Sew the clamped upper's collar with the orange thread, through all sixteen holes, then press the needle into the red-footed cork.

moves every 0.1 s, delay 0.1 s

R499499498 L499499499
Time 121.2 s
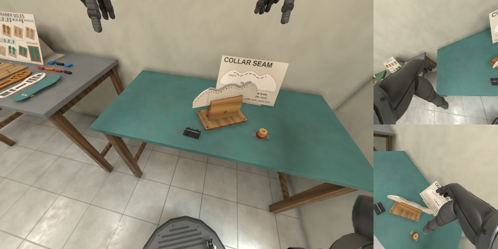C549 R556514365500600500483500599096t515488623i521606624m504606625r487607622l472604602e602515297 L453516349500600500516500401096t515512623i521394624m504394625r487393622l472396602e408512282 E490542

R499494497 L499495498
R500486496501500500500e496495503 L500486496501500500500e501485494
R499477496e494489503 L500478496e501475490
R499476497e494484502 L499475496e502471490
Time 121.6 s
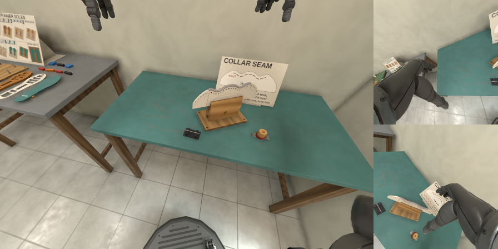C549 R556513366500600501483499599096t515488623i521606624m504606625r487607622l472604602e601517298 L453515349500600500516500401096t515512623i521394624m504394625r487393622l472396602e408512282 E490542

R499483500e495485502 L498484499e502478494
R499494503499500500500e496493503 L498494502499500500500e501488497
Re497498503 L499500503
hold
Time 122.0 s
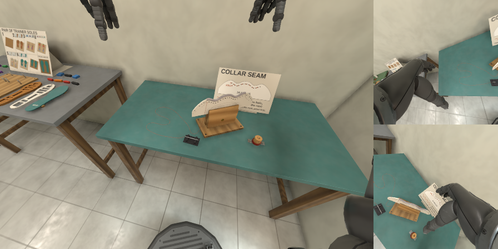C547 R555516371500600500483500599096t515488623i521606624m504606625r487607622l472604602e599519304 L452518354500600500516500401096t515512623i521394624m504394625r487393622l472396602e408511283 E490542

hold
hold
hold
E506499
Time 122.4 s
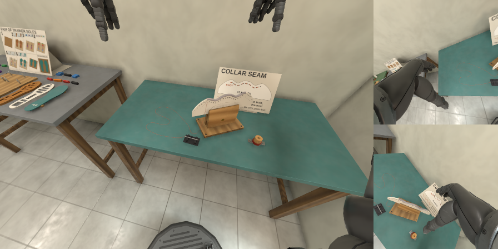C547 R555515370500600500483500599096t515488623i521606624m504606625r487607622l472604602e599519303 L453518354500600500516500401096t515512623i521394624m504394625r487393622l472396602e408511283 E490542

E526493
E555486
E580479
E586478
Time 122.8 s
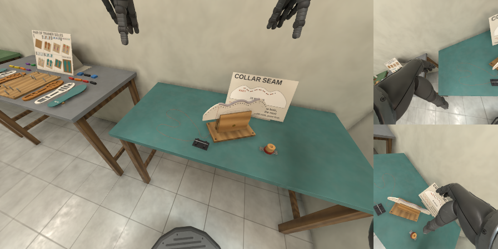C545 R573516362500600500496500600096t515488623i521606624m504606625r487607622l472604602e607520290 L469518359500600500503500400096t515512623i521394624m504394625r487393622l472396602e415511294 E498540

E568482
hold
hold
hold
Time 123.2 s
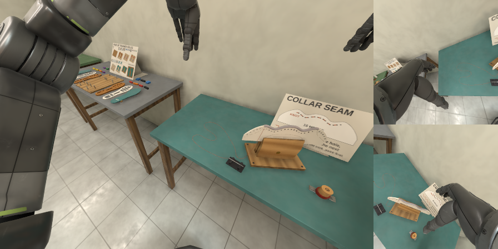C541 R606517336500600500523500597096t515488623i521606624m504606625r487607622l472604602e619521258 L504520361500600500476500403096t515512623i521394624m504394625r487393622l472396602e436513314 E514536

hold
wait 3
B500501498
B501503493
B502507484
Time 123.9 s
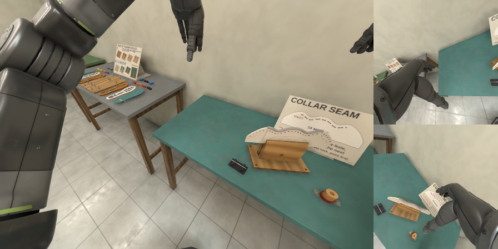C540 R607517335500600500524500597096t515488623i521606624m504606625r487607622l472604602e619521256 L506520361500600500475500403096t515512623i521394624m504394625r487393622l472396602e436513315 E514535

B504512476
B505516468
B506519460
B507522452
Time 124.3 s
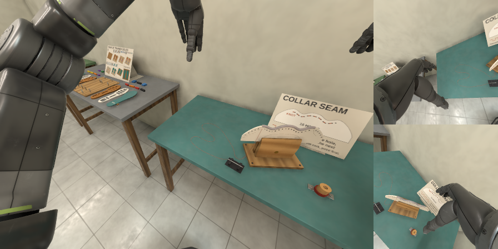C540 R607517335500600500524500597096t515488623i521606624m504606625r487607622l472604602e619521257 L506520362500600500475500403096t515512623i521394624m504394625r487393622l472396602e436513315 E514535

B509526445
B510529439
B511531433
B511533429
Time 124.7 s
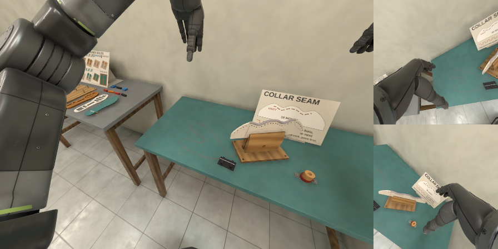C540 R607517335500600500524500597096t515488623i521606624m504606625r487607622l472604602e619521257 L506520362500600500475500403096t515512623i521394624m504394625r487393622l472396602e436513315 E514535

B512535425
B513537420
B514538418
L498499500 B514539417
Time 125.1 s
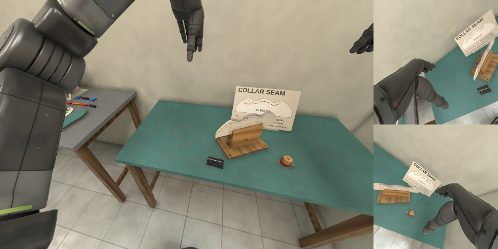C540 R607517335500600500524500597096t515488623i521606624m504606625r487607622l472604602e619521257 L506520362500600500475500403096t515512623i521394624m504394625r487393622l472396602e437513315 E514535

B514539415
B514539416
B514539416
B514539417
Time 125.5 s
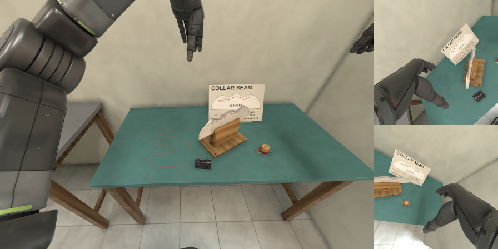C540 R607517335500600500524500597096t515488623i521606624m504606625r487607622l472604602e620521257 L506520362500600500475500403096t515512623i521394624m504394625r487393622l472396602e437513315 E514535

B514537421
B513536424
B512533428
B511531432
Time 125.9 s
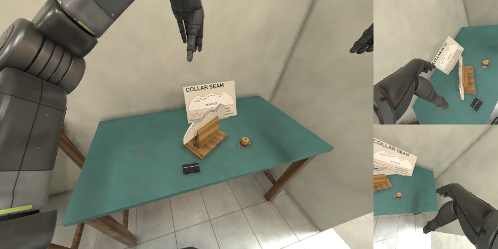C540 R607517335500600500524500597096t515488623i521606624m504606625r487607622l472604602e620521256 L506520362500600500475500403096t515512623i521394624m504394625r487393622l472396602e437513315 E514535

B510528439
B508526446
B507523451
B506520458
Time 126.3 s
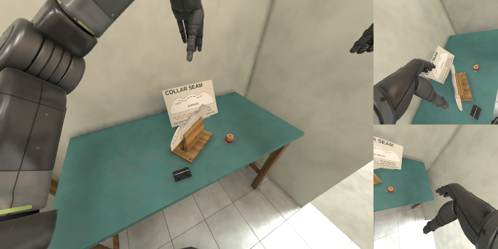C540 R607517335500600500524500597096t515488623i521606624m504606625r487607622l472604602e620521256 L506520361500600500475500403096t515512623i521394624m504394625r487393622l472396602e437513315 E514535

B505516467
B504512474
B503508482
B501504491
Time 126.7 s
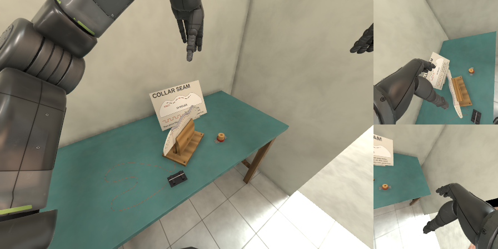C540 R607517335500600500524500597096t515488623i521606624m504606625r487607622l472604602e620521256 L506520361500600500475500403096t515512623i521394624m504394625r487393622l472396602e437513315 E514535

hold
hold
hold
Li499500500m500508500r500503501
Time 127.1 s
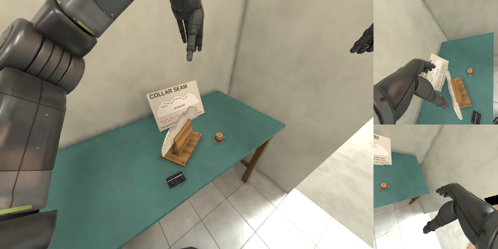C540 R607517335500600500524500597096t515488623i521606624m504606625r487607622l472604602e619521256 L506520361500600500475500403096t515512623i521394624m504394625r487393622l472396602e436513315 E514535

Li497500500m500530494r500525500l501510505
Li495500500m501553474r501555484l504540505
Li495500500m502550454r502558458l507562483
Lm502528458r502536447l506550456
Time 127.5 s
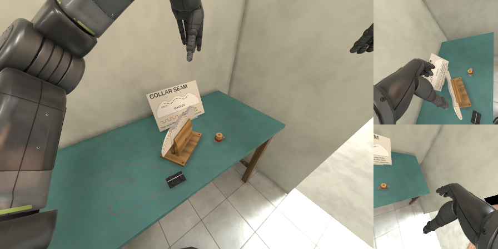C540 R607517335500600500524500597096t515488623i521606624m504606625r487607622l472604602e619521256 L506520361500600500475500403086t515512623i518395624m504428617r488424620l473412609e436513315 E514535

Ll503523457
Ll500502478
Lm500501498r501500496l500500494
Ll501500498
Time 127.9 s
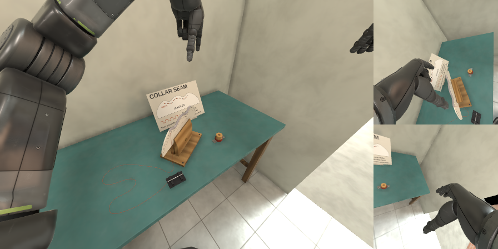C540 R607517335500600500524500597096t515488623i521606624m504606625r487607622l472604602e619521256 L506520361500600500475500403072t515512623i515395624m506456575r490460568l479462564e436513315 E514535

Lr500500499l501500498
Rm500499500 Ll501500498
Ri498500500m500488501r500494501l500499500
Ri496500500m500457488r500467498l502482507 Ll500500499
Ri495500500m502443464r502439474l505451500
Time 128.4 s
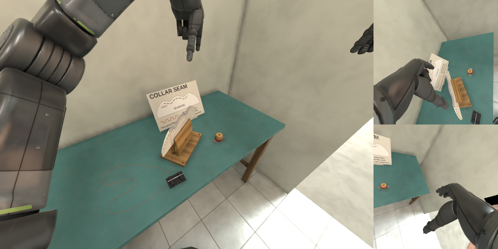C540 R607517335500600500524500597096t515488623i520606624m504598626r487602622l472603603e619521256 L506520361500600500475500403072t515512623i515395624m506457574r490460566l479462561e436513315 E514535

Rm502458455r502446453l507438474 Ll500499499
Ri498500500m502482467r504471452l505458454
Rr502494474l503487462
Rm500498493r500499492l501500483 Ll500500499
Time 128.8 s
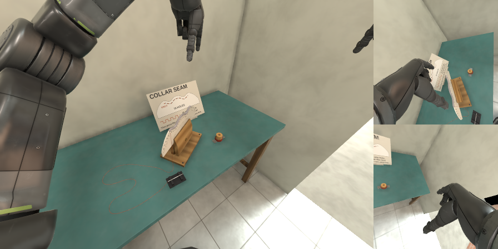C540 R607517335500600500524500597072t515488623i516605624m506545580r490540574l478538571e619521256 L506520361500600500475500403072t515512623i515395624m506457574r490460566l479461560e436513315 E514535

Rm500499495r500500495l501500494
Rl500500496
Rr500500498l500500498
Rr500501499l500500499
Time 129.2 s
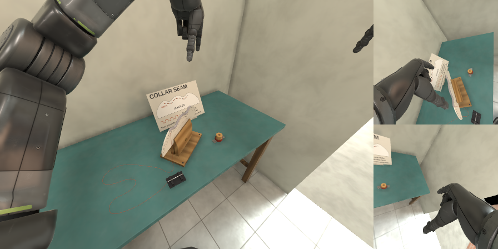C540 R607517335500600500524500597072t515488623i515606624m506543574r490540567l479539560e619521256 L506520361500600500475500403072t515512623i515395624m506457574r490460566l479461559e436513315 E514535

R497501498500500502500t500504501i500497501 L498501499498499498500t500496501i500509502
R493508496500501509500t500509502i500491502 L494507499494498492500t500491502i500515502
R488516494500503516500t500511501i500489501 L490515499488496485500t500489501i500516501
R482522492498505522500t500513500i500488500 L486521499483494479500t500487500i500511500
R478525490496505526500t500510500i500489500 L485524498479493476500t500490500i500511500
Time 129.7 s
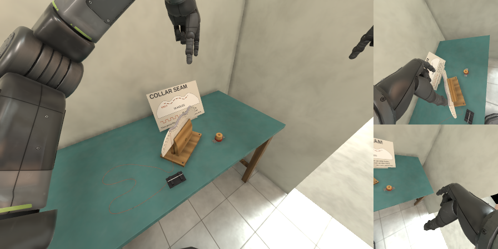C540 R604521334488599500526503597058t515496625i515596626m506543574r490540566l479539560e622525255 L505523361510599492477494403056t515504625i515409626m506457574r490460566l479461559e433516316 E514535

R477526489493506527500t500511500i500488500 L485525497477492476500t500489500i500512500
R477526488491506527500t500513500i500487500 L486525497475491477500t500488500i500511500
R477526488488506526500t500511500i500488500 L487525497474490478500t500490500i500512500
R477525488487506525500t500510500i500488500 L487524498474490479500t500490500i500513500
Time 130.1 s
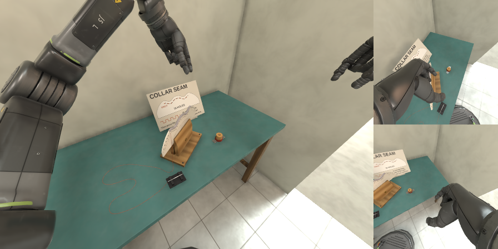C540 R594531330454589495530521593036t515511625i515581625m506543574r490540566l479539560e627534252 L501532359542584466483471406035t515489625i515423626m506457574r490460566l479461559e421530318 E514535

R476524489485507524500t500509500i500488500 L488524498474490480500t500491500i501513500
R476523490484508523500t500509500i500488500 L488523498473490481500t500490500i500507500
R476522491483508522500t500510500i500489500 L489522497472489482500t500489500i500506500
R476520492483508521500t500511500i500494500 L490521498472489482500t500488500i500504500
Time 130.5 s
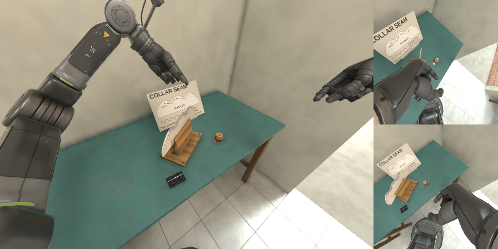C540 R584540325427566485527548583017t515523625i516566626m506543574r490540566l479539560e629543249 L497541358568552449483443419016t515478625i516438626m506457574r490460566l479461559e411545317 E514535

R476519493482508520500t500506498i501493498 L491520498472489483500t500494499i501508498
R476519494481509520500t500500499i500499500 L492520498472490483500t500499500i500501500
R476517496480509519500t500502500 L493518498472490484500t500498500i500501500
R477516497480510518500t501513497i502488496m500500499r500500498l500500499e501512498 L494518499471489485500t501486496i502511496m500500498r500500498l500500499
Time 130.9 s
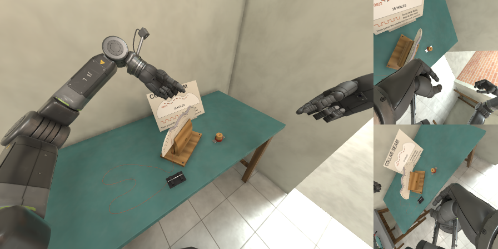C540 R574548323410539482518573565004t515532624i516558625m506543574r490540566l479539560e631550248 L495548358584513448477421443003t515468624i516444625m506457574r490460566l479461559e403557313 E514535

R476515498480510517500t503528489i505473487m500500497r500500497l501500497e501510498 L494516499470489485500t500497500i500499500m500499500r500500501l501500500
R476515499479511516500t499499501i499504501m500500501r500500501l501500500 L495515498470490485500r500500501e485520485
R476515500479511515500r500500502l500500501 L496515498470490486500m500500501r500500501l500500501
R476514502479511515500m500500502 L497514499471490487500t500501500
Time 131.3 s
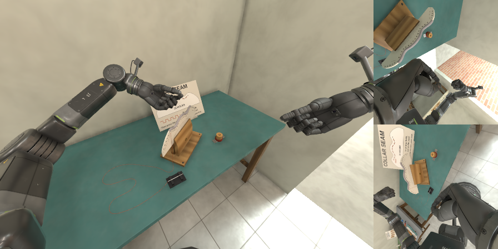C540 R564553322401511488505592540000t515540622i517551623m506543573r490540564l479539558e631554247 L493553358590476463465410474000t515463624i516444625m506456574r490460566l479461559e397567307 E514535

R475514502479512515500 L498514500470490487500
R475513503478512514500 L498512501470490487500
R475513503478512513500 L498512501469490488500
R475513504478512513500 L498511502469490488500
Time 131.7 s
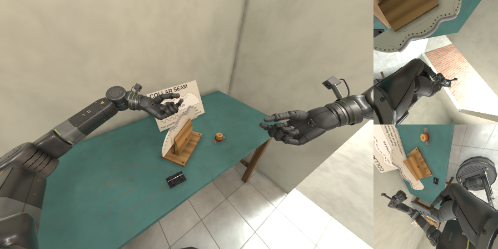C540 R554558324401489505490599512002t515534625i516559626m506543575r490540566l479539559e631559247 L492558360586450492450413506000t515464624i516442625m506456574r490460566l478461560e392574301 E514535

R475513504478512514500 L499511503469490488500
R475513504477512514500 L499511504469490489500
R475512504477511513500 L499511504469491489500
R475512504477511513500 L499510505469491489500
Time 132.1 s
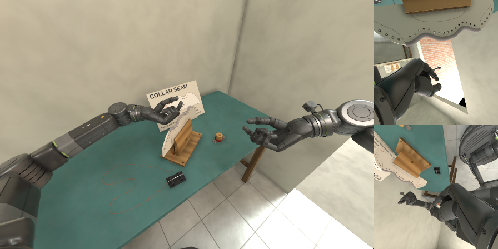C540 R544563327407476526471594484002t515534625i516559626m506543575r490540566l479539559e630564248 L491562363576441527435431532000t515464624i516442625m506456574r490460566l478461560e389578296 E514535

R475512504477511513500e497506505 L499509506469491489500
R476512504477511513500 L498508506469491489500
R476511504477511513500 L498508506469491489500
R476511503477510513500 L498508506469491489500
